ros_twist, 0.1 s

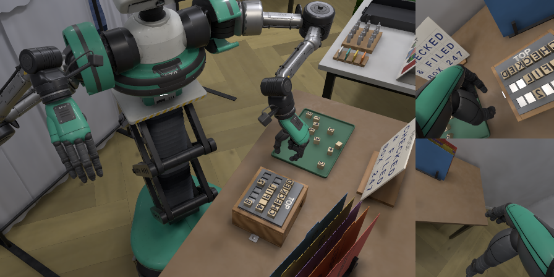R 351 -301 366, 0 0 -100, 100 0 0, 96, tips 15 -12 123, 21 106 124, 4 106 125, -13 107 122, -28 104 102. L 417 210 149, -20 -14 -97, -82 -52 24, 18, tips 15 -24 125, 15 -70 125, 7 -44 74, -10 -40 66, -22 -39 59. Base. Camera 983 -316 954, -64 31 -70, 48 88 -5

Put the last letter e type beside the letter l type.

right_twist: {linear: {x: 0.000, y: 0.000, z: 0.000}, angular: {x: 0.00, y: 0.00, z: 0.00}}
right_gripper: {position: 0.096}
right_thumb: {thumb_x: 0.000, thumb_y: 0.000, thumb_z: 0.000}
right_index: {index_x: 0.000, index_y: 0.000, index_z: 0.000}
right_middle: {middle_x: 0.000, middle_y: 0.000, middle_z: 0.000}
right_ring: {ring_x: 0.000, ring_y: 0.000, ring_z: 0.000}
right_little: {little_x: 0.000, little_y: 0.000, little_z: 0.000}
left_twist: {linear: {x: -0.105, y: 0.269, z: -0.002}, angular: {x: -0.10, y: 0.17, z: 0.15}}
left_gripper: {position: 0.017}
left_thumb: {thumb_x: 0.000, thumb_y: 0.000, thumb_z: 0.000}
left_index: {index_x: 0.000, index_y: 0.000, index_z: 0.000}
left_middle: {middle_x: 0.000, middle_y: 0.000, middle_z: 0.000}
left_ring: {ring_x: 0.000, ring_y: 0.000, ring_z: 0.000}
left_little: {little_x: 0.000, little_y: 0.000, little_z: 0.000}
cmd_vel: {linear: {x: 0.000, y: 0.000}, angular: {z: 0.00}}
